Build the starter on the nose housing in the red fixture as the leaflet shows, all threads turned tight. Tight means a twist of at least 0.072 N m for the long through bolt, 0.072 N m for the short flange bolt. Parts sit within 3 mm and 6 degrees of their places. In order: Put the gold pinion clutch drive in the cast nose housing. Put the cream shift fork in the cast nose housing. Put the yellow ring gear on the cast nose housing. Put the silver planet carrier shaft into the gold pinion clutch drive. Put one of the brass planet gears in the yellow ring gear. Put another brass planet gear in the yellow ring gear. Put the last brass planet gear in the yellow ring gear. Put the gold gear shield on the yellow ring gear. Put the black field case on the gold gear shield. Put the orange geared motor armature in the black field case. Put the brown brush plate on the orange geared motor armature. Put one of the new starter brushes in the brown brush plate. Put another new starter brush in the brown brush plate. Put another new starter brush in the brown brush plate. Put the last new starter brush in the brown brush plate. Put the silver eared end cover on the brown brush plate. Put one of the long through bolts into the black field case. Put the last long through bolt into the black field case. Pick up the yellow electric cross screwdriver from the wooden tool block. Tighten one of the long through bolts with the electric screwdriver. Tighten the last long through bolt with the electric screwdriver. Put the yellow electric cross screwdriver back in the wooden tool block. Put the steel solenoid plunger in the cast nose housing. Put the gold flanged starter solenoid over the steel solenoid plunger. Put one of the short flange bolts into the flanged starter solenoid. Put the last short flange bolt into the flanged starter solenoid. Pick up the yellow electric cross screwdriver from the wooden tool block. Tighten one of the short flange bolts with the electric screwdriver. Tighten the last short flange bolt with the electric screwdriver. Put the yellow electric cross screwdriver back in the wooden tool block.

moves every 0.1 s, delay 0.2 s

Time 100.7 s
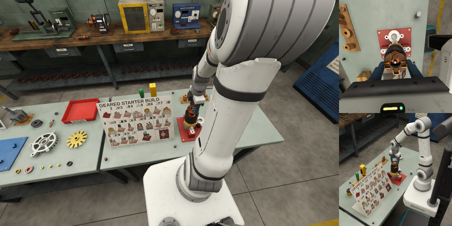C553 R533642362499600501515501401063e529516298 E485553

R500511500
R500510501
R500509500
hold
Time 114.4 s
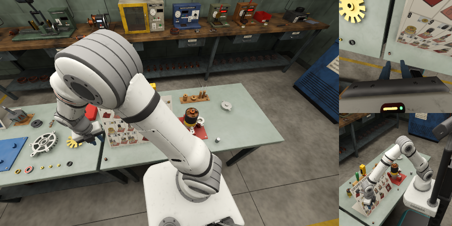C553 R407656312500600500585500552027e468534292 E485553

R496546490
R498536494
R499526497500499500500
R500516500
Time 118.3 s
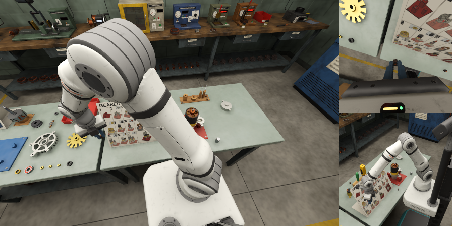C553 R418639326500600499585501553011e483525294 E485553

R542469541500505499500
R546473540501505499500
R550477539501505499500
R554481536501505499500
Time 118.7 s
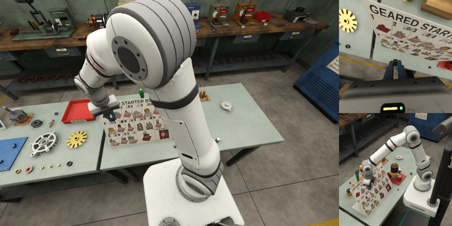C553 R433628340500600499588501548011e497520295 E485553

R556484534500506499500
R558487531500506499500
R560489528500506499500
R562491523501505500500
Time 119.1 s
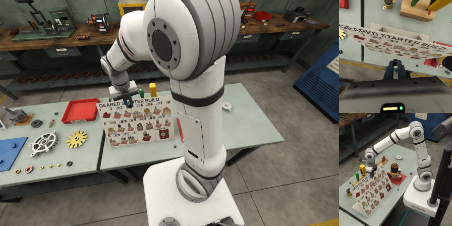C553 R458620355500600499591501541011e509517294 E485553

R564494519501506499500
R566497514501506499500
R567500511500506499500
R567503506500506499500
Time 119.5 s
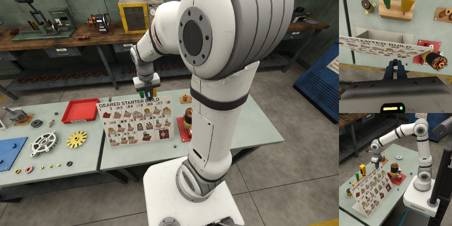C553 R480618362499600500594501534011e518514290 E485553

R567506501500507499500
R566510496500507499500
R565514491500506499500
R562520487500506499500
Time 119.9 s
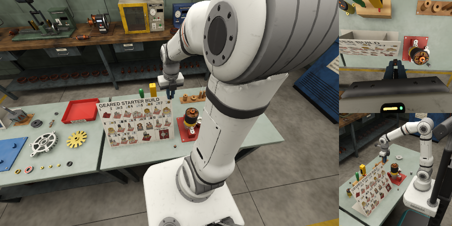C553 R507620363499600499597501525011e524513286 E485553

R556524484500506499500
R545528485500505498500
R532529488500503498500
R519526492500502499500
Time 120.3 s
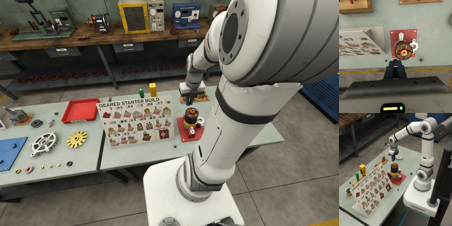C553 R529629358499600500598501517011e527513285 E485553

R509520496
R503511499
hold
R500500500
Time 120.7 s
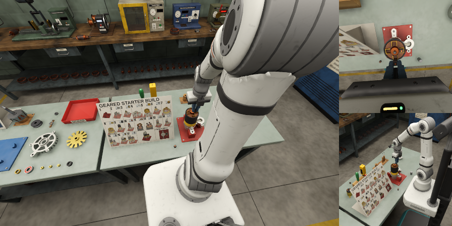C553 R534637355500600499599500516011e529514289 E485553

hold
R500500500
R500505500500501500500
R499512500501502500500
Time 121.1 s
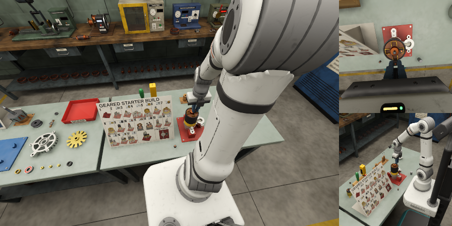C553 R534637355500600500599500516011e529514289 E485553

R499517500501502500500
R499517500
R500514500
R500511500
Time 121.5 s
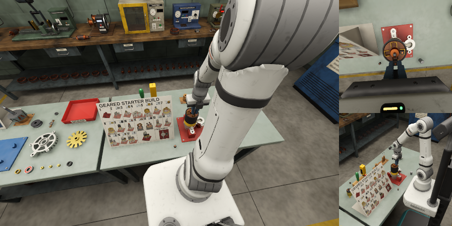C553 R534643355500600500599500514011e529515294 E485553

R500507500
hold
hold
hold
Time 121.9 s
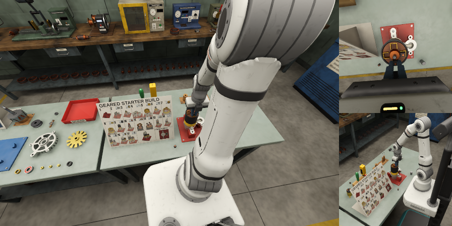C553 R534646355500600500599500514011e529515297 E485553

R500500500500500500510
R500500500500500500508
hold
hold
hold
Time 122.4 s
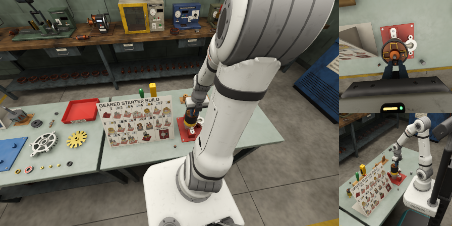C553 R534646355500600500599500514019e529515297 E485553

R500499500
R500495500
R500487500
R500475500
R500463500
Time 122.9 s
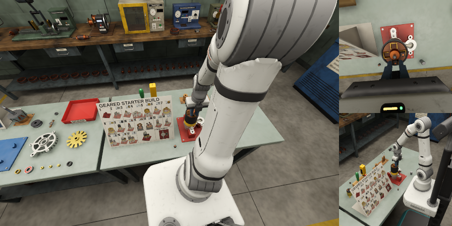C553 R534644355500600500599500514019e529515295 E485553

R500457500
R500457500
R500465500
R500474500
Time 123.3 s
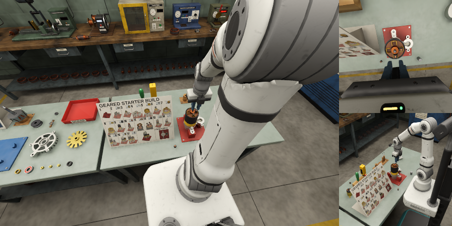C553 R534628355500600501599500514019e528513282 E485553

R500485500499500500500
R500493500
hold
hold
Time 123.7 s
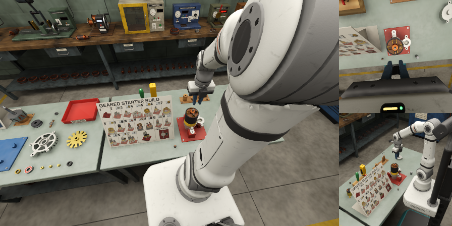C553 R534621355500600500599500513019e527513277 E485553

B499500499
B494500491
B484500476
R501499499 B473501455
R502499498 B463501436
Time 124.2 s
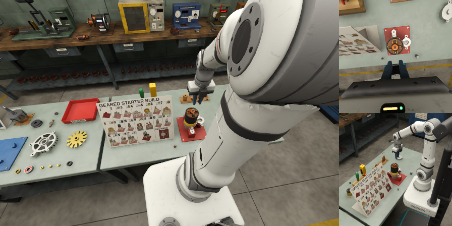C553 R534621355500600500599500513019e528513276 E485553

B456502419
B452503405
B452503399
R501500500 B456503399
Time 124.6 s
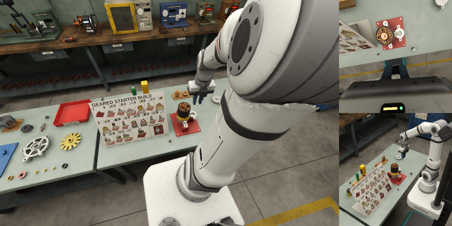C553 R534621355500600500599500514019e528513275 E485553

R501501501500501500500 B462505405
B471506422
R498499499500500500500 B483506444
hold
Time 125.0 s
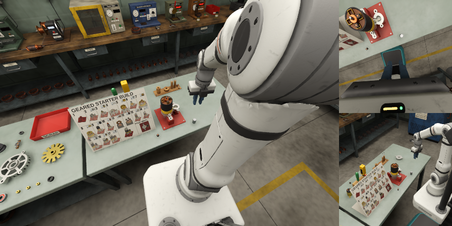C553 R534621356500600500599500513019e527513278 E485553

R499501503
R496500500
hold
hold
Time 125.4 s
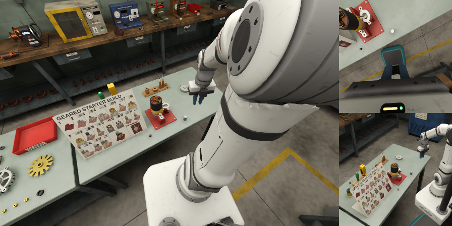C553 R534621355500600500599500513019e528513277 E485553

hold
hold
hold
hold
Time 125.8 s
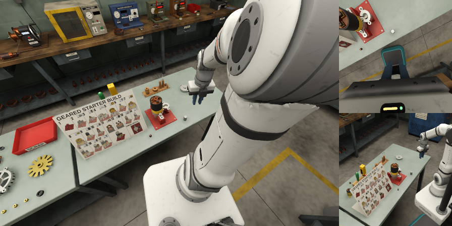C553 R534621355500600500599500513019e528513277 E485553

hold
R492500502500503500508 B500500500
R484501503500506500500
R470511506500509500500
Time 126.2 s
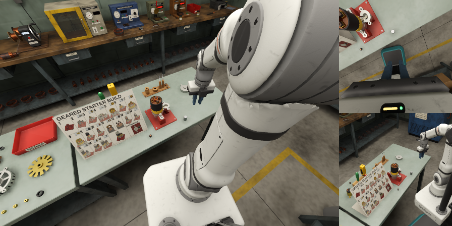C553 R534621355500600500599500513019e527513278 E485553

R461523506500512500500
R453534505500515500500
R448541504500517500500
R447544500500517501500
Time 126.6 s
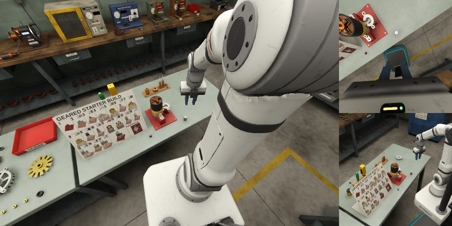C553 R519628358501600500600499496027e526513285 E485553

R448544496501516501500
R449544492501516501500
R449545490500516501500
R451546488500515501500
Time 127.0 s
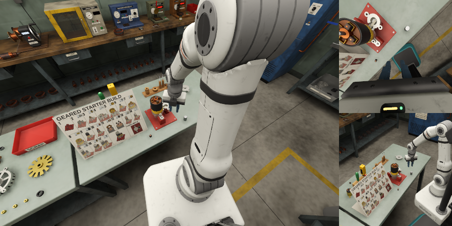C553 R500644357501600500597499476027e518517300 E485553

R453547486500515501500
R455547483500514501500
R458546482500514501500
R465542483501511501500
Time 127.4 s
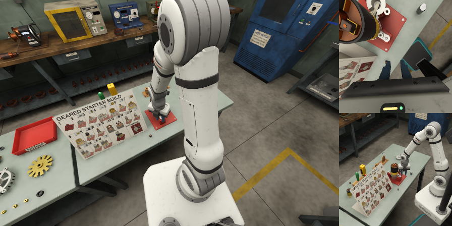C553 R481662352501600500590499456027e502525314 E485553

R473536486501509501500
R483527490500506501500
R491520494500504501500
R496511497
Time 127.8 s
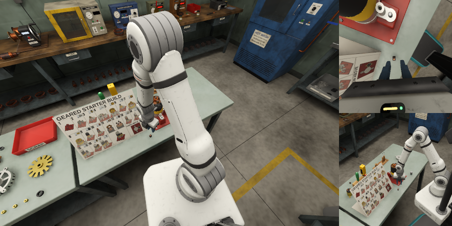C553 R468678346501600500582500443027e488534321 E485553

hold
hold
hold
hold
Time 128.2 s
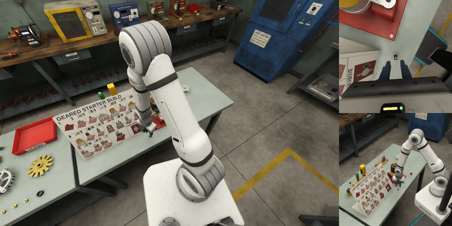C553 R467682345500600500581500442027e486536323 E485553

R500506500
R501513500
R501519500
R500521501
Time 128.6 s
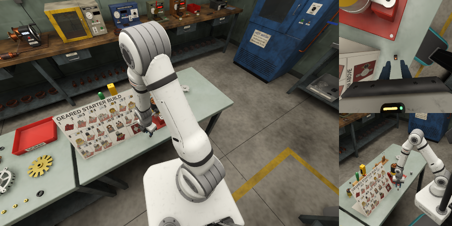C553 R467685345500600500581500442027e485537324 E485553

R500518500
R500513500
hold
R500502500
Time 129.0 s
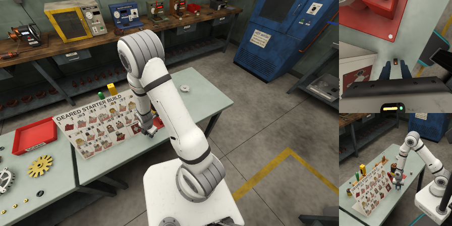C553 R467692345500600500581500442027e481543329 E485553

hold
hold
R501500499499500500473
hold
R500500500500500500500
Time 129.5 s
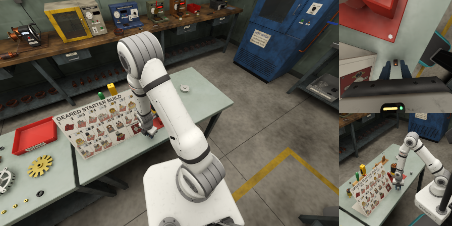C553 R467692345500600500581500442027e481543329 E485553

hold
hold
hold
hold
